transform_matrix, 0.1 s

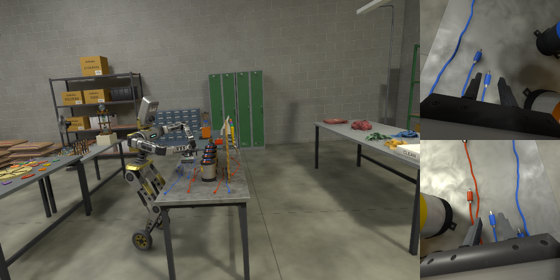R 480 -103 809, 14 -48 -87, -96 -28 0, 36. L 342 387 810, -15 48 -87, 96 29 0, 37. Base. Camera 1360 -1930 1500, -33 92 -21, 94 32 -7
right matrix: 0.244 -0.959 0.142 0.480 -0.830 -0.282 -0.481 -0.103 0.501 -0.001 -0.865 0.809; gripper: 0.036
left matrix: -0.253 0.956 -0.150 0.342 0.827 0.295 0.479 0.387 0.502 -0.003 -0.865 0.810; gripper: 0.037
base: 0.000 0.000 0.000

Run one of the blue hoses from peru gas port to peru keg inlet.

right matrix: 0.246 -0.959 0.143 0.480 -0.830 -0.285 -0.479 -0.104 0.500 -0.001 -0.866 0.809
left matrix: -0.253 0.956 -0.149 0.341 0.828 0.294 0.478 0.387 0.501 -0.003 -0.865 0.809
